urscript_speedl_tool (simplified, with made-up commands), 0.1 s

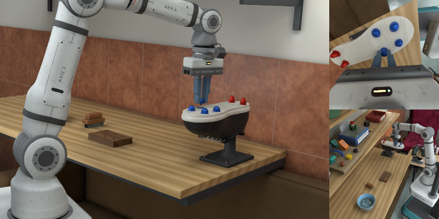R 117 277 1455, -1 100 0, -86 -1 -52, 16. Base. Camera 478, 1 21 98, 100 -4 0

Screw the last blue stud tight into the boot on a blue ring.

speedl(in_tool([0.000, 0.000, 0.000, 0.00, 0.00, 0.00]), a=5)
rq_move(255)
set_base([0.000, 0.000, 0.00])
